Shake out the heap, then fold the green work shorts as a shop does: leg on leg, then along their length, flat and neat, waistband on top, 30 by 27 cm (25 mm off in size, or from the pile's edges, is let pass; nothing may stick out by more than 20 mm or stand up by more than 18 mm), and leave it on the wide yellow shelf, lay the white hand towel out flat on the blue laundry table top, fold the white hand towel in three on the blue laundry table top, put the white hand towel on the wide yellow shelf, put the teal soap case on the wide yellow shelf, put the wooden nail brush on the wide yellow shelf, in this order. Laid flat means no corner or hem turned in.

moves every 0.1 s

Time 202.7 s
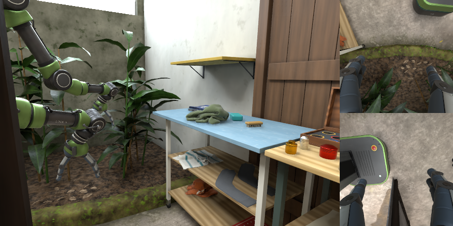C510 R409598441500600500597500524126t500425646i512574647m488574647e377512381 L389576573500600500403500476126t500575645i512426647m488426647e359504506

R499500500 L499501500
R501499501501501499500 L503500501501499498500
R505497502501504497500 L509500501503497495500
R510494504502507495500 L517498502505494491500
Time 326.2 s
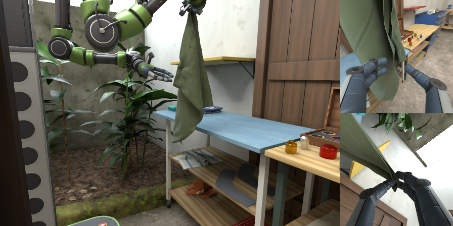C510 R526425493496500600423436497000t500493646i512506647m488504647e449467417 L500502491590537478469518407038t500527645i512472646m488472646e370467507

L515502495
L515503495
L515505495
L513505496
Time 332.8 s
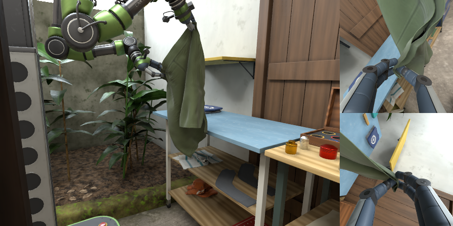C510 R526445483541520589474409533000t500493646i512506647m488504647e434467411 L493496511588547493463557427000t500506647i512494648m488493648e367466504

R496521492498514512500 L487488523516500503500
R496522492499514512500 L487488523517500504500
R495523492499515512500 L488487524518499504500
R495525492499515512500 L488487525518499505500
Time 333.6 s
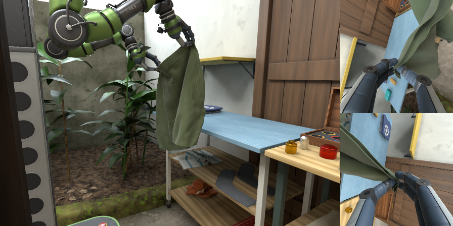C510 R523463477561539569515409537000t500493646i512506647m488504647e427466406 L484487530583554515457579456000t500506647i512494648m488493648e366466503

R494530492498514512500 L489484530518499504500
R493531492498514512500 L489484531518500505500
R493531492499514512500 L490484530518500505500
R494527493499513510500 L491486526515499504500
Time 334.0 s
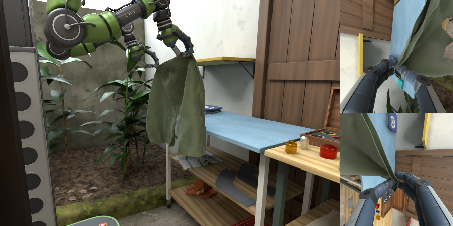C510 R522473475565548558533412536000t500493646i512506647m488504647e425466405 L481483539580554525453583471000t500506647i512494648m488493648e368466504

R495521494499510508500 L493489520512499502500
R497512496 L495493512507499501500
hold
hold
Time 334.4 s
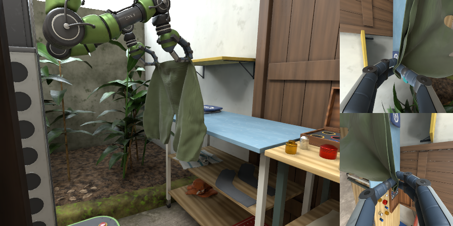C510 R521479473567553552542415533000t500493646i512506647m488504647e425466404 L480480545579553531451585480000t500506647i512494648m488493648e369466504

L499499499
hold
hold
hold
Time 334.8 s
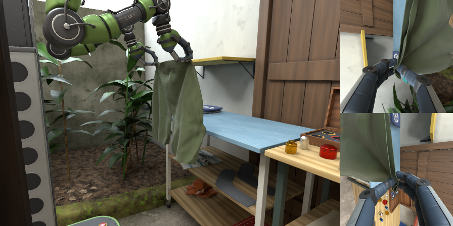C510 R521479473567553552542415533000t500493646i512506647m488504647e425466404 L480480545579553532451585480000t500506647i512494648m488493648e369466504

R498499500
R498498500
hold
hold
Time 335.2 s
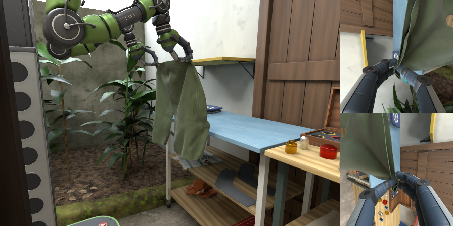C510 R521479474567553552542415533000t500493646i512506647m488504647e425466404 L480480545579553532451585480000t500506647i512494648m488493648e369466504

hold
hold
hold
hold
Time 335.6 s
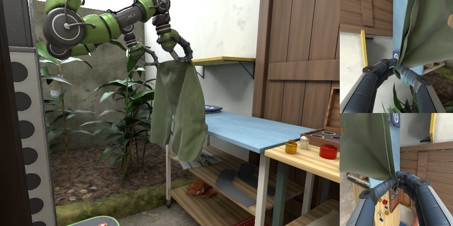C510 R521479474567553552542415533000t500493646i512506647m488504647e425466404 L480480545579553532451585480000t500506647i512494648m488493648e369466504

hold
hold
hold
hold
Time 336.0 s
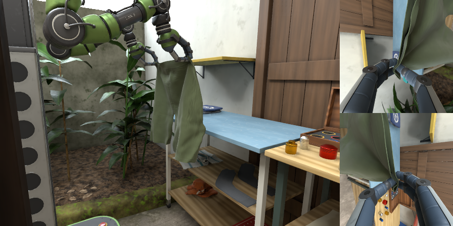C510 R521479474567553552542415533000t500493646i512506647m488504647e425466404 L480480545579553532451585480000t500506647i512494648m488493648e369466504

hold
hold
hold
hold
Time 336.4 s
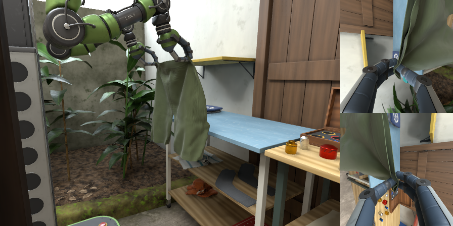C510 R521479474567553552542415533000t500493646i512506647m488504647e425466404 L480480545579553532451585480000t500506647i512494648m488493648e369466504

hold
hold
hold
hold
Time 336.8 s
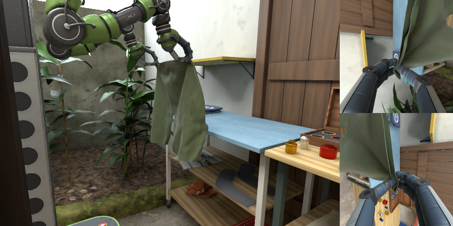C510 R521479474567553552542415533000t500493646i512506647m488504647e425466404 L480480545579553532451585480000t500506647i512494648m488493648e369466504

hold
hold
hold
hold
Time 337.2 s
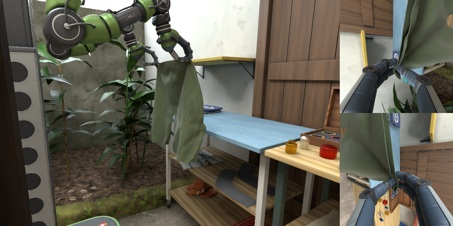C510 R521479474567553552542415533000t500493646i512506647m488504647e425466404 L480480545579553532451585480000t500506647i512494648m488493648e369466504

hold
hold
hold
hold
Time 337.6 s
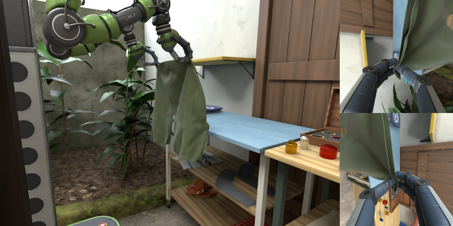C510 R521479474567553552542415533000t500493646i512506647m488504647e425466404 L480480545579553532451585480000t500506647i512494648m488493648e369466504

hold
hold
hold
hold
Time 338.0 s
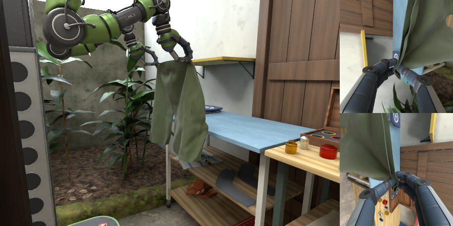C510 R521479474567553552542415533000t500493646i512506647m488504647e425466404 L480480545579553532451585480000t500506647i512494648m488493648e369466504

hold
hold
hold
hold
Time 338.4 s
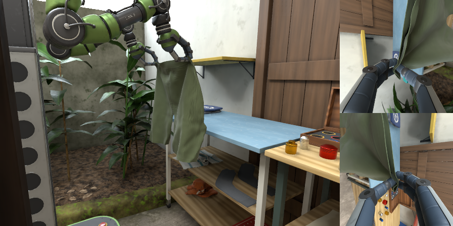C510 R521479474567553552542415533000t500493646i512506647m488504647e425466404 L480480545579553532451585480000t500506647i512494648m488493648e369466504

hold
hold
hold
hold
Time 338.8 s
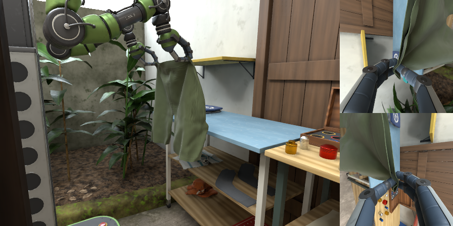C510 R521479474567553552542415533000t500493646i512506647m488504647e425466404 L480480545579553532451585480000t500506647i512494648m488493648e369466504

hold
hold
hold
hold
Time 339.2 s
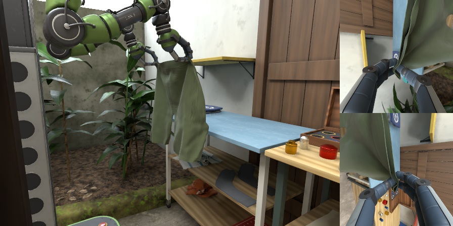C510 R521479474567553552542415533000t500493646i512506647m488504647e425466404 L480480545579553532451585480000t500506647i512494648m488493648e369466504

hold
hold
hold
hold
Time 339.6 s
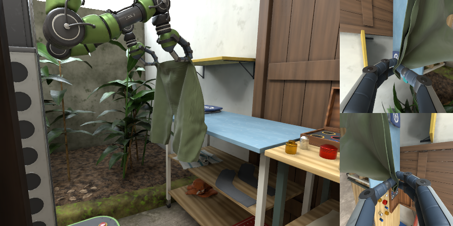C510 R521479474567553552542415533000t500493646i512506647m488504647e425466404 L480480545579553532451585480000t500506647i512494648m488493648e369466504

hold
hold
hold
hold
